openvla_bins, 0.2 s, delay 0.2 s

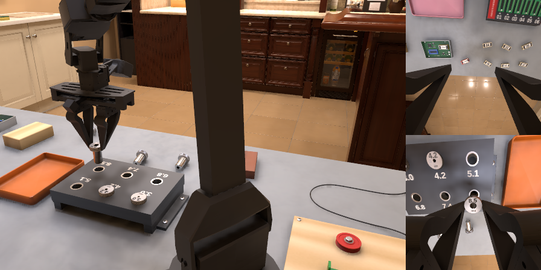R -196 13 635, -1 92 40, -94 -14 31, 25. L -742 -259 883, 1 91 41, -94 -14 33, 66. Camera 370, 1 -91 -41

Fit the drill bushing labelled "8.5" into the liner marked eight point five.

129 131 128 127 128 128 80 128 128 128 128 128 128 255
